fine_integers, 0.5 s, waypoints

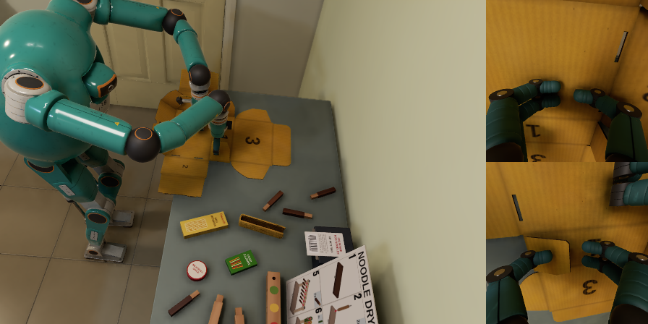R 538 -57 876, 3 14 -99, 3 99 14, 39, tips 0 -29 129, 12 28 131, -12 28 131. L 462 55 849, 1 -1 -100, 1 100 -1, 16, tips 0 17 126, 12 -16 127, -12 -16 127. Base. Camera 556 -1010 1956, 5 63 -77, 99 3 10
53829,-5659,87557,534,31046,2125,3943,0,-2856,12945,1151,2785,13071,-1152,2808,13050,46161,5472,84879,192,31299,-82,1630,0,1732,12616,1152,-1611,12721,-1151,-1604,12748,0,0,0

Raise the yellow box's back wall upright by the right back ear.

53716,-11882,92939,544,31042,2147,3975,0,-2888,12947,1152,2842,13094,-1151,2852,13116,46051,5511,84138,197,31360,-40,2361,0,2104,12974,1151,-1973,12990,-1151,-1944,13013,0,5,-1
